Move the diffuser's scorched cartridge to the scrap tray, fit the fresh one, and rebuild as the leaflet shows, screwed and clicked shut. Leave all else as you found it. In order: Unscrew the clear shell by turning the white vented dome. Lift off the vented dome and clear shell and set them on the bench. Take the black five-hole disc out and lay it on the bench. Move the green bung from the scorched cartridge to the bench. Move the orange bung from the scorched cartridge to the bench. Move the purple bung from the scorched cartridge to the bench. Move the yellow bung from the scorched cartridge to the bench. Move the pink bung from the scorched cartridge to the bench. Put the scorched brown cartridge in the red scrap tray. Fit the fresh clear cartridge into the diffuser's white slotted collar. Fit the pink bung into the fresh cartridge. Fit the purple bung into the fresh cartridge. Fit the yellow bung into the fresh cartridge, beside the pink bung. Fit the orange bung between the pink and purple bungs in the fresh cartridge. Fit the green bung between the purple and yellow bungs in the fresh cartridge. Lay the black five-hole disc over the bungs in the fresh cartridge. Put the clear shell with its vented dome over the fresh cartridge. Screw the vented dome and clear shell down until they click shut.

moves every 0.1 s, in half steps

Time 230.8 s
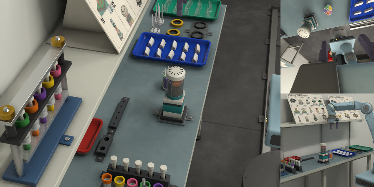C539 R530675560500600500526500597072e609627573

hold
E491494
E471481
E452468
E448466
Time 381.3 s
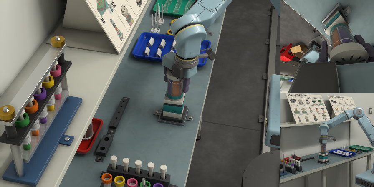C539 R533718523500600500424500565063e590637573

R514498525500396500500
R508500527500398502500
R502502528500400502500
R498500528500400500500
R492500525500402500500e482518548
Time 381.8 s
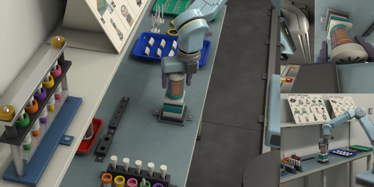C539 R534718530500600500403500475063e590638582

R486500523500402500500e476524548
R481502520498406502500e477524538
R483506511498424502500e480522524
R490512505500458500500e483516511
R496514500500486500485
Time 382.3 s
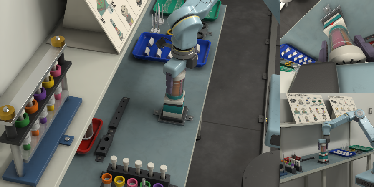C539 R531719535500600499444499417063e584643591

R500508498500498500500
hold
hold
hold
hold
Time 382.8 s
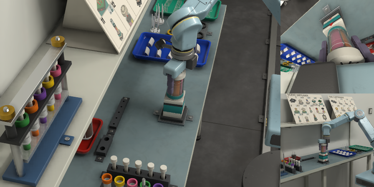C539 R530719534499600499445499417056e584644591

R504508500502506498500
R506508500502516498500
R510508495502534498500
R513508491500564498500
R515508485500586498500
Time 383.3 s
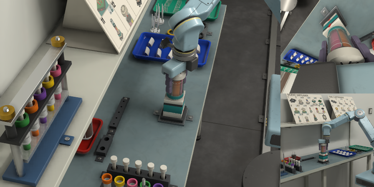C539 R532720533499600499425498434056e586642589

R515508481502596496500e520478452
R510508477502602496500
R506508475500606496500
R502508474500608496500
R498508474500608496500
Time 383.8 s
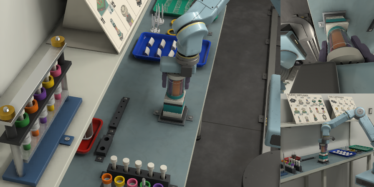C539 R533719527498600500402498521056e590637577

R494508476498606494500
R488508479498610494500
R484508479498614494500
R481510483498614496500
R477510490496612496500e486510477
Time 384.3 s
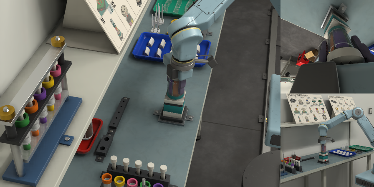C539 R529719522499600501456499590056e590638566

R475510494496612496500e486510481
R476510500496612498500e490510481
R476510504496614498500
R479510510496614498500
R481510516496614498500
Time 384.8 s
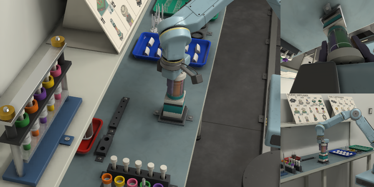C539 R522719523500600501562500579056e588640561

R485510519498616500500
R490510521498614500500
R496510522498614500500
R502510526498614500500
R506510524500614500500
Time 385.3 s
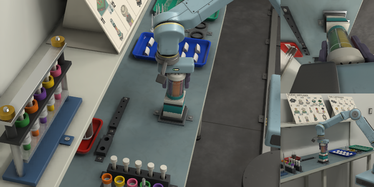C539 R519719529500600500600500497056e590639557

R512510523500614500500
R518510521500612500500e519488490
R517510515500594500500
R515510509500568498500
R510510505502548498500
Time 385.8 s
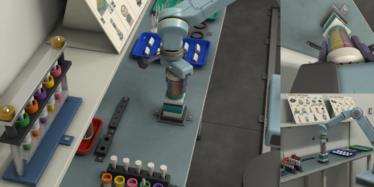C539 R523720535500600499553499415056e594636554

R508510501502532500500
R506510500500518500500
R502510500
hold
hold
R502510498502502500510
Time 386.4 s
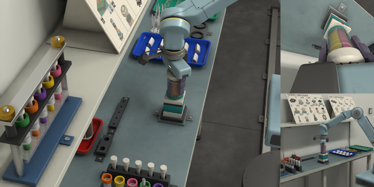C539 R524720535500600499540499408056e596636553

R502510498502502500507
hold
hold
R500506500
R498500504
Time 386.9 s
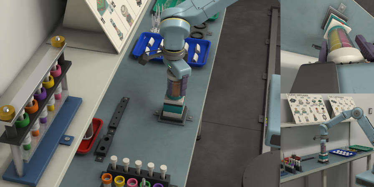C539 R524720535500600499540500408066e596636553

R494496502500484500500
R486494495500444500500
R479496486500408500500
R478500480500394500500
R484500475500392502500
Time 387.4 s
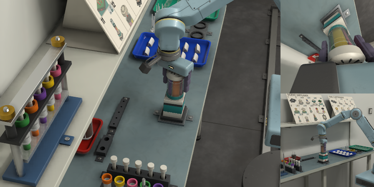C539 R520719533500600499584499446063e592638555

R490500471500392502500
R496500468500390500500
R502500470500392500500
R510498471500390502500
R514500473500390502500e493502519
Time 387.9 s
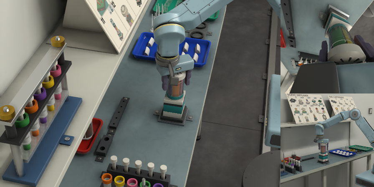C539 R519718525500600499590501544063e588640558

R520500476500390500500
R523500482500392500500
R527500486500392502500
R529500492500392502500
R530498500500390500500
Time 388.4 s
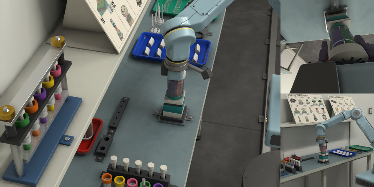C539 R526719520500600499509501600063e589638563

R531498506500390500500
R529500510500392502500
R525500514500392502500
R522500520500394500500e503496540
R516500525500396500500e501498542
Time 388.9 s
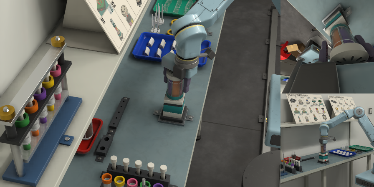C539 R533718523500600499420500560063e591636572

R512500527500396502500e501500540
R506500526500398502500
R500500528500400500500
R496500528500400500500
R490500527500400502500
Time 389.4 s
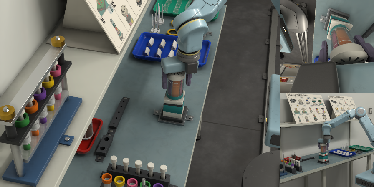C539 R534718531500600500405500469063e590637582

R486500521500406502500
R481504514500412500500
R485512507500440500500
R494526502500474500485
R500522500
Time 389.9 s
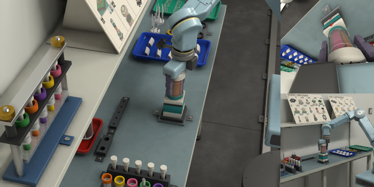C539 R531720534499600499442499419062e586641588

hold
hold
hold
hold
hold
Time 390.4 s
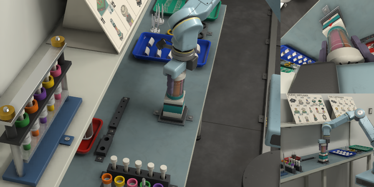C539 R530720534498600499442498419056e586641588

R504520502502510496500
R508520499502524496490
R512520495502550496500
R515520489502576496500e502494480
R515520483502594494500
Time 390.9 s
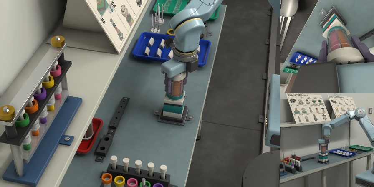C539 R532720532498600499418497443056e588639585

R512520479502600494500
R510520477502604494500
R506520475500606494500
R500520476499608492500
R496520476497608492500
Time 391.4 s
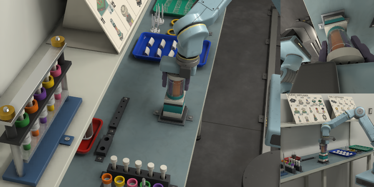C539 R532720526497600500406497533056e590637574

R492520479497610492500
R488522481498610494500e484512471
R485522483496612494500
R481522487494614494500
R477522492494614494500
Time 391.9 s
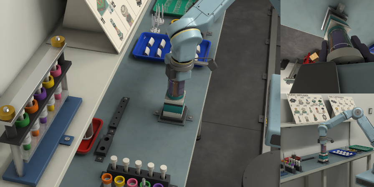C539 R528720522498600502477498597056e589638565

R476522498494616496500
R476522504494616496500
R479522508494614498500
R481522514496614500500
R485522517496612500500e497504490
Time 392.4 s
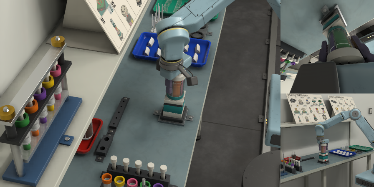C539 R522720524500600501565499576056e588640559

R489522519496612500500e500502494
R494524523498614500500
R500522524498614502500
R506522524500614502500
R510522523500614502500
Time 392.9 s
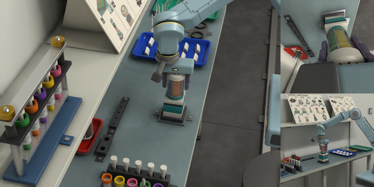C539 R520720531501600499596499473056e590639556

R514524521500612500500
R518522519502606500500
R517522513502588500500
R515522507502564502500
R510522505502544500500
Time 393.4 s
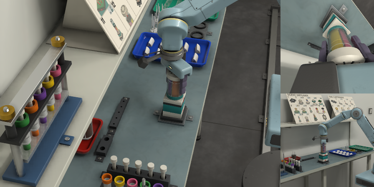C539 R523720535500600498550498413056e595636553

R508522503504532500500
R506522502504520500500
hold
hold
R502522500504506502510
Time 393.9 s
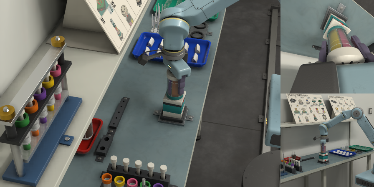C539 R524720535500600498538498407056e595636552

R502522500504504502507
hold
hold
hold
R502510502
R500498506
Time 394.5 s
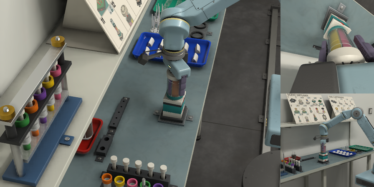C539 R524720535500600499537499407063e596636552

R500502506
R500510502
R500518500
R500526500
R500528500
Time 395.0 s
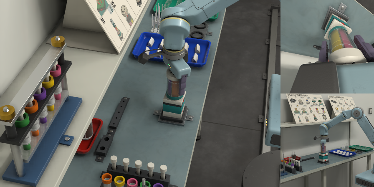C539 R524720536499600498537499407063e596636552

hold
hold
R500506500504500500500
R498484500504494500509
R488472495504458502500
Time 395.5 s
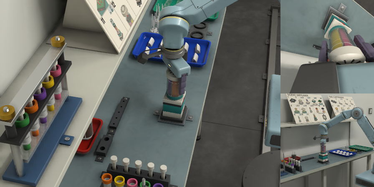C539 R524719536501600499538498408063e596636552

R479468488502420502500e487504517
R476476480500400502500
R480476475500394502500
R486476471500392500500
R490476471500392500500
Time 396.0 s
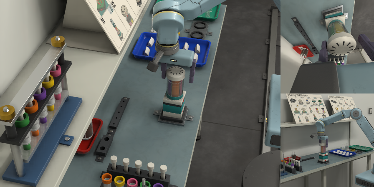C539 R518711530500600499598500482072e592637556

R498476470500392502500
R506476469500392502500
R510476471502390500500
R516476475500390500500
R520478478500396502500
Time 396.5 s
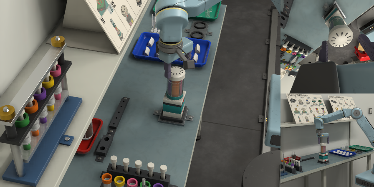C539 R521704522500600499567501574072e591637558

R523478484500404502500
R519484488500430500500
R512492495500458500500
R504498498500480500500
hold
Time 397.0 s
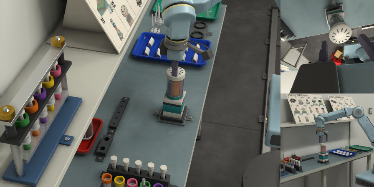C539 R524701520500600499526501597072e594636560

R500500500
hold
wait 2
R505472508
R511444517
R527430534
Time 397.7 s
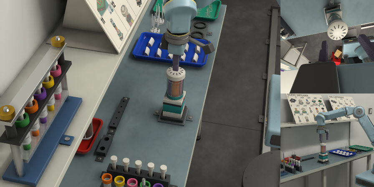C539 R526695522500600499526501596072e596634561

R538436547
R540446547
R531460536
R516480519
hold
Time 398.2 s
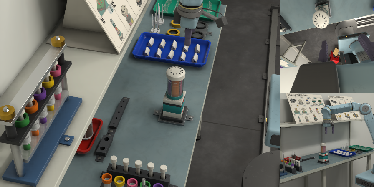C539 R534683531500600499526501596072e608628566

hold
hold
hold
hold
hold
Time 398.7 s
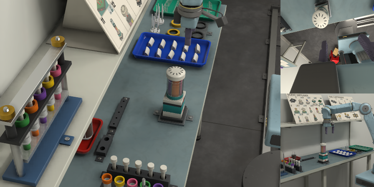C539 R534682532500600499526501596072e607628566

hold
hold
hold
hold
hold
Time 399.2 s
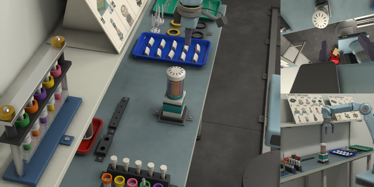C539 R534682532500600499526501596072e607628566

done
